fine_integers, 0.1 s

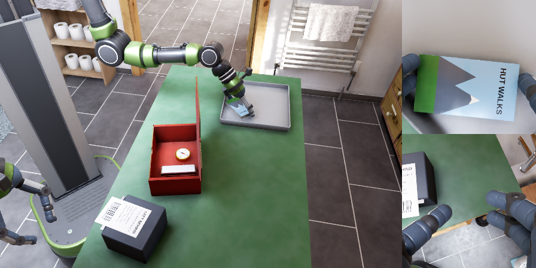R 665 -148 196, 57 22 -79, 42 -90 5, 34, tips 0 -26 145, 12 25 147, -12 25 147. L 488 582 22, 2 43 -90, 99 -11 -3, 100, tips 0 59 145, 12 -56 146, -12 -60 146. Base. Camera 1093 -84 737, -56 44 -70, 62 79 0
66458,-14814,19603,-28107,-6525,-9846,3438,0,-2625,14539,1152,2523,14662,-1151,2523,14662,48846,58192,2244,-20868,-18480,-4459,9957,0,5865,14547,1151,-5628,14629,-1151,-5977,14571,0,0,0

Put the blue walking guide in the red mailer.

66511,-14800,19585,-28106,-6522,-9838,3464,0,-2652,14545,1151,2526,14697,-1151,2527,14697,48930,58236,2155,-20880,-18523,-4514,7708,0,4365,14647,1151,-4528,14729,-1152,-4677,14772,-22,13,-1
